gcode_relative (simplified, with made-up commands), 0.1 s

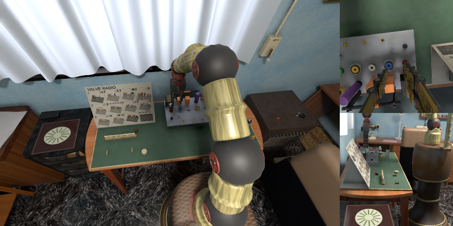R 662 -17 190, 0 0 -100, 19 98 0, 39. Base. Camera 50 176 959, 56 -13 -82, -23 -97 0

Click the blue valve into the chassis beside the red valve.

G91 G1 X-9.9 Y-22.2 Z-0.9 A0.0 B0.0 C-3.0 S47.2
